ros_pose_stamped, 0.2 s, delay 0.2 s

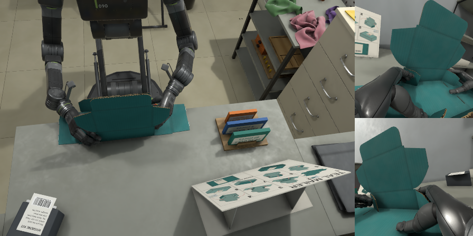R 538 -103 824, 32 83 -46, 88 -8 46, 82, tips 31 2 125, 22 100 125, 4 97 125, -12 93 122, -28 98 106. L 493 89 840, 14 -81 -56, -98 -2 -20, 94, tips 16 8 124, 21 -101 126, 4 -102 126, -13 -103 122, -28 -100 104. Base. Camera 1074 31 1800, -49 16 -86, 16 98 9
right_pose: {position: {x: 0.5380, y: -0.1025, z: 0.8242}, orientation: {x: -0.546, y: -0.658, z: -0.490, w: 0.166}}
right_gripper: {position: 0.0819}
right_thumb: {thumb_x: 0.0306, thumb_y: 0.0016, thumb_z: 0.1252}
right_index: {index_x: 0.0224, index_y: 0.0999, index_z: 0.1255}
right_middle: {middle_x: 0.0041, middle_y: 0.0972, middle_z: 0.1254}
right_ring: {ring_x: -0.0118, ring_y: 0.0929, ring_z: 0.1215}
right_little: {little_x: -0.0279, little_y: 0.0978, little_z: 0.1058}
left_pose: {position: {x: 0.4926, y: 0.0888, z: 0.8396}, orientation: {x: 0.598, y: -0.651, z: 0.391, w: 0.255}}
left_gripper: {position: 0.0936}
left_thumb: {thumb_x: 0.0157, thumb_y: 0.0075, thumb_z: 0.1242}
left_index: {index_x: 0.0209, index_y: -0.1006, index_z: 0.1259}
left_middle: {middle_x: 0.0038, middle_y: -0.1015, middle_z: 0.1255}
left_ring: {ring_x: -0.0125, ring_y: -0.1032, ring_z: 0.1218}
left_little: {little_x: -0.0277, little_y: -0.1003, little_z: 0.1045}
base: {forward: 0.0000, left: 0.0000, turn_left: 0.000}

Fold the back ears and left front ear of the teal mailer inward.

right_pose: {position: {x: 0.5366, y: -0.0967, z: 0.8072}, orientation: {x: -0.542, y: -0.671, z: -0.484, w: 0.147}}
right_gripper: {position: 0.0923}
right_thumb: {thumb_x: -0.0066, thumb_y: -0.0110, thumb_z: 0.1192}
right_index: {index_x: 0.0227, index_y: 0.0955, index_z: 0.1266}
right_middle: {middle_x: 0.0041, middle_y: 0.0974, middle_z: 0.1253}
right_ring: {ring_x: -0.0119, ring_y: 0.0930, ring_z: 0.1215}
right_little: {little_x: -0.0281, little_y: 0.0982, little_z: 0.1059}
left_pose: {position: {x: 0.4909, y: 0.1516, z: 0.8415}, orientation: {x: 0.597, y: -0.652, z: 0.392, w: 0.254}}
left_gripper: {position: 0.0960}
left_thumb: {thumb_x: 0.0157, thumb_y: 0.0103, thumb_z: 0.1243}
left_index: {index_x: 0.0212, index_y: -0.1031, index_z: 0.1250}
left_middle: {middle_x: 0.0039, middle_y: -0.1022, middle_z: 0.1254}
left_little: {little_x: -0.0275, little_y: -0.1012, little_z: 0.1037}
base: {forward: -0.0001, left: 0.0001, turn_left: 0.000}
